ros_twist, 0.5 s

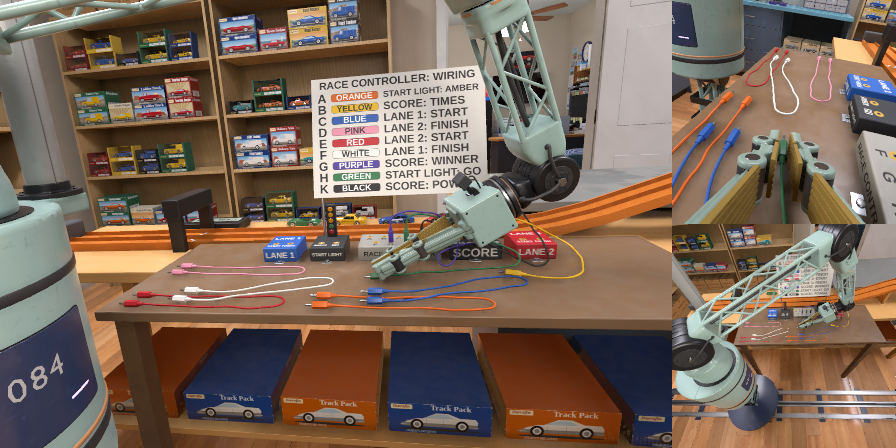R 477 419 27, -87 -14 -47, -16 99 0, 11. Base. Camera 514 -308 303, -17 95 -25, 99 16 -7

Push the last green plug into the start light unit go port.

twist: {linear: {x: -0.004, y: -0.007, z: 0.039}, angular: {x: 0.27, y: -0.28, z: -0.05}}
gripper: {position: 0.000}
cmd_vel: {linear: {x: 0.000, y: 0.000}, angular: {z: 0.000}}
